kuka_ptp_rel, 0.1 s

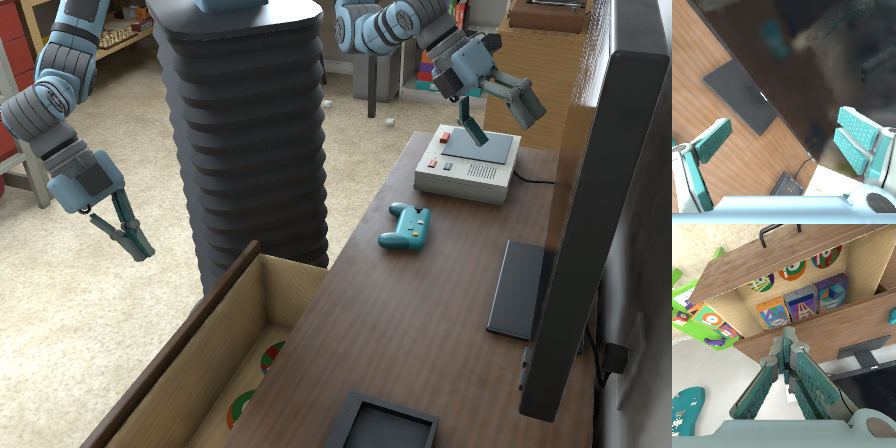R joints 30 27 72 50 -82 -32, 520 -305 419, 40 37 -84, -46 87 17, 0. L joints 44 -7 75 -30 -82 -84, 618 258 531, 57 39 -72, 78 2 63, 120. Torso joints 488. Camera 1260 -308 939, -75 32 -58, 40 91 -1

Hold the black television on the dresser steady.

R: PTP_REL {A1 -2.50, A2 1.54, A3 1.61, A4 2.89, A5 2.28, A6 -1.87}
R: GRIP(0.3)
L: PTP_REL {A1 -0.80, A2 -0.18, A3 0.41, A4 -1.34, A5 2.10, A6 -3.68}
